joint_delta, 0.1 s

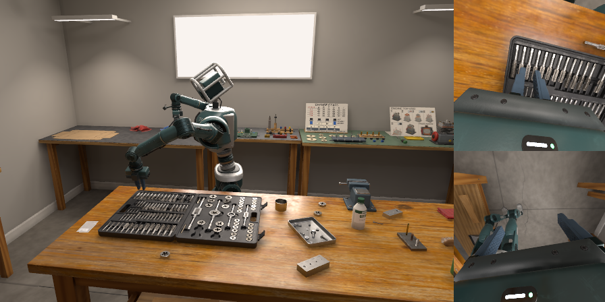R joints 136 88 -111 126 107 -109 41, 301 -368 241, 0 1 -100, 0 -100 -1, 110. L joints -50 121 25 95 -52 60 -92, 434 363 81, -6 -28 -96, -98 21 0, 17. Torso joints 453. Base. Camera 79 1964 756, -6 -95 -29, -100 6 -1

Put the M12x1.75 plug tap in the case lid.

L503500500499502503500511
